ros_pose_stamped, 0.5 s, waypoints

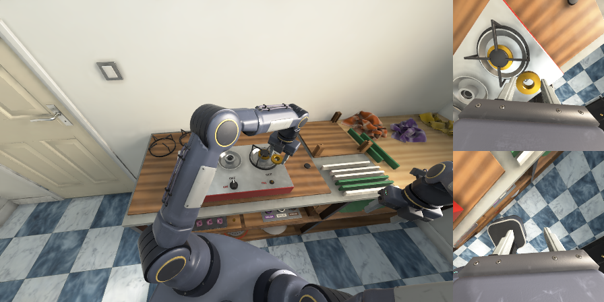R 384 -410 1024, 0 0 -100, -17 -99 0, 64. L 526 -53 1017, 0 0 -100, -39 -92 0, 51. Base. Head 19 48. Camera 47 24 1546, 63 22 -75, 33 -95 0
right_pose: {position: {x: 0.3839, y: -0.4096, z: 1.0242}, orientation: {x: -0.997, y: 0.084, z: 0.000, w: 0.001}}
right_gripper: {position: 0.0639}
left_pose: {position: {x: 0.5260, y: -0.0528, z: 1.0165}, orientation: {x: -0.980, y: 0.198, z: -0.001, w: 0.001}}
left_gripper: {position: 0.0511}
base: {forward: 0.0000, left: 0.0000, turn_left: 0.000}
head: {pan: 0.332, tilt: 0.845}

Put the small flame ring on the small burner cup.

right_pose: {position: {x: 0.3839, y: -0.4095, z: 1.0243}, orientation: {x: -0.996, y: 0.084, z: -0.001, w: 0.001}}
left_pose: {position: {x: 0.5164, y: 0.1356, z: 1.0041}, orientation: {x: -0.981, y: 0.195, z: 0.000, w: 0.001}}
left_gripper: {position: 0.0413}
head: {pan: 0.330, tilt: 0.845}
